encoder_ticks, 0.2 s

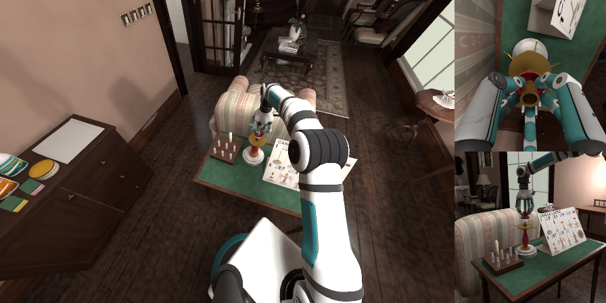R joints -46 54 57 0 69 -115, 550 504 1051, 0 0 -100, -95 32 0, 34, tips 0 -25 147, 24 -8 146, 15 20 146, -15 20 146, -24 -8 146. Torso joints 771. Base. Camera -6 239 1705, 40 38 -83, 69 -73 0
1527,2662,2698,2046,2831,735,34,0,-25,147,24,-8,146,15,20,146,-15,20,146,-24,-8,146,771,0,0,2048

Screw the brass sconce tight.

1527,2657,2706,2046,2823,567,34,0,-25,147,24,-8,146,15,20,146,-15,20,146,-24,-7,146,771,0,0,2048
